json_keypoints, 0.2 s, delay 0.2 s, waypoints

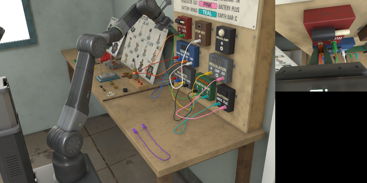R 747 206 1175, 70 -2 -71, -2 -100 0, 13. Base. Camera -46 -1096 1541, 36 83 -42, 91 -42 -6
{"arm": {"points": [662.5, 208.2, 1260.2, 746.9, 222.5, 1174.5, 746.1, 189.1, 1174.6]}, "base": [0.0, 0.0, 0.000]}

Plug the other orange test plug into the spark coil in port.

{"arm": {"points": [673.4, 208.2, 1259.1, 757.9, 216.3, 1173.6, 757.4, 196.0, 1173.7]}, "base": [-0.2, 0.0, 0.000]}
